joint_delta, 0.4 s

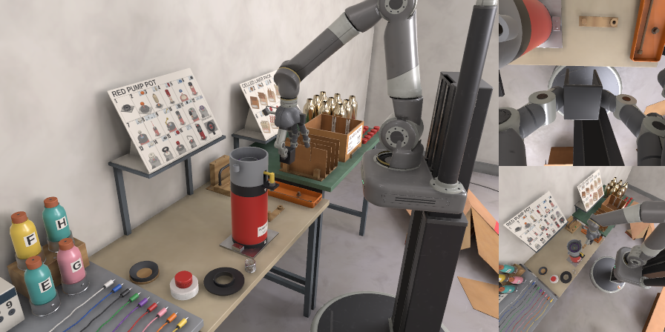R joints 18 4 7 129 -19 56 89, 427 -86 337, -2 -4 -100, -38 -92 4, 33, tips 0 -29 175, 30 95 177, 0 27 177, -30 96 176. Torso joints 782. Base. Camera 287 1308 930, 18 -89 -42, -98 -20 -1

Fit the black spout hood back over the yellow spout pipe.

R430467556467492591582485t500529489i500500500m500458480r500500499
